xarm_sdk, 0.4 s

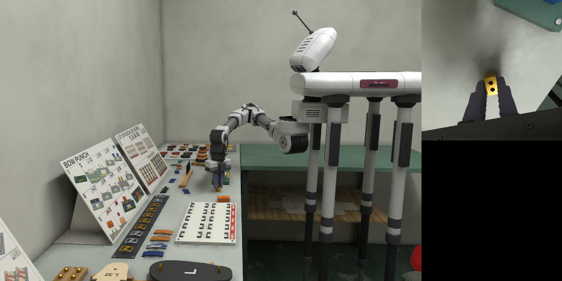R 573 27 28, 0 0 -100, -82 -57 0, 17. Base. Camera 481 1518 516, 8 -98 -18, -100 -8 -1
arm.set_servo_cartesian([573.0, 27.0, 28.5, -179.8, 0.1, -54.9])
arm.set_gripper_position(130)
base.move(0.0, 0.0, 0.0)

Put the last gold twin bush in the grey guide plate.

arm.set_servo_cartesian([572.8, 25.5, 48.5, -179.8, 0.6, -52.9])
arm.set_gripper_position(0)
base.move(0.1, 0.1, 0.0)
